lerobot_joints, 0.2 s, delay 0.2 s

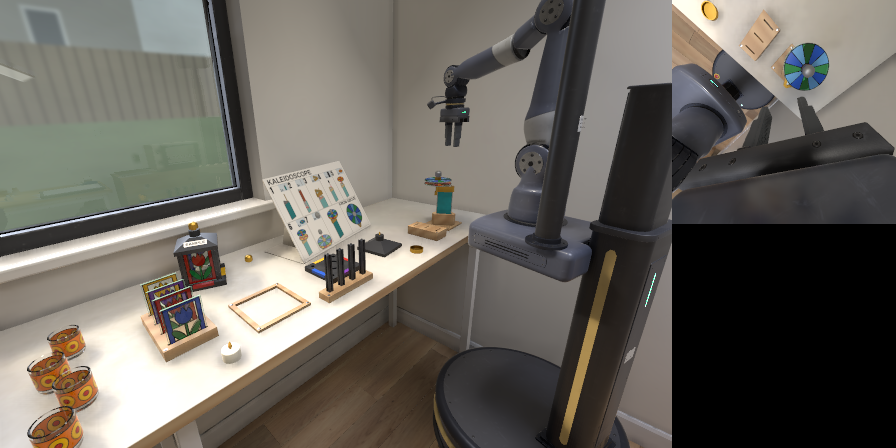R joints 0 7 97 0 76 103, 394 -1 329, 0 0 -100, 97 -23 0, 40. Torso joints 539. Base. Camera -453 940 451, 84 -44 -33, -48 -88 -5
{"j1.pos": 0.4, "j2.pos": 6.7, "j3.pos": 96.8, "j4.pos": 0.2, "j5.pos": 76.3, "j6.pos": 102.8, "grip.pos": 36, "t1.pos": 539.4, "forward.pos": 0.0, "left.pos": 0.0, "turn_left.pos": 0.0}

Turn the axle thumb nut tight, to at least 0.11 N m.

{"done": true}
